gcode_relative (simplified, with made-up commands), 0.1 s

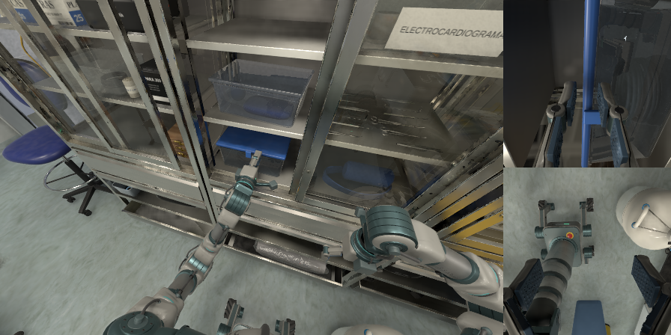R 338 -179 1037, 0 1 -100, 0 -100 -1, 96. L 636 140 1074, 100 -4 -1, -1 1 -100, 25. Base. Head 16 47. Camera 131 20 1575, 65 19 -73, 27 -96 0

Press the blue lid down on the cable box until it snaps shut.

T2 G91 G1 X-1.5 Y0.7 Z11.4 A0.0 B0.0 C0.0 S50.3
